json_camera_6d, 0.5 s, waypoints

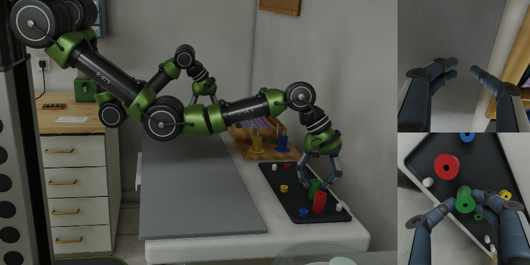R 308 132 1016, -3 94 34, -92 -16 37, 21, tips 0 -19 145, 12 20 146, -12 19 147. L 17 -57 1444, -2 94 34, 99 -3 13, 19, tips 0 18 145, 12 -17 146, -12 -17 146. Base. Camera 513, 2 -94 -34
{"right": {"position": [0.308, 0.132, 1.016], "rotation": [-0.397, 0.300, -0.867, -0.917, -0.158, 0.366], "gripper": 0.021, "thumb": [0.000, -0.019, 0.145], "index": [0.012, 0.020, 0.146], "middle": [-0.012, 0.019, 0.147]}, "left": {"position": [0.017, -0.057, 1.444], "rotation": [-0.130, -0.338, 0.932, 0.991, -0.025, 0.129], "gripper": 0.019, "thumb": [0.000, 0.018, 0.145], "index": [0.012, -0.017, 0.146], "middle": [-0.012, -0.017, 0.146]}, "base": [0.000, 0.000, 0.000]}

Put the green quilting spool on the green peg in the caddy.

{"right": {"position": [0.309, 0.073, 1.009], "rotation": [-0.397, 0.300, -0.867, -0.917, -0.158, 0.365], "gripper": 0.007, "thumb": [0.000, -0.011, 0.142], "index": [0.012, 0.014, 0.144], "middle": [-0.012, 0.012, 0.145]}, "left": {"position": [0.017, -0.057, 1.444], "rotation": [-0.130, -0.339, 0.932, 0.991, -0.025, 0.129], "gripper": 0.019, "thumb": [0.000, 0.018, 0.145], "index": [0.012, -0.017, 0.146], "middle": [-0.012, -0.017, 0.146]}, "base": [0.000, 0.000, 0.000]}
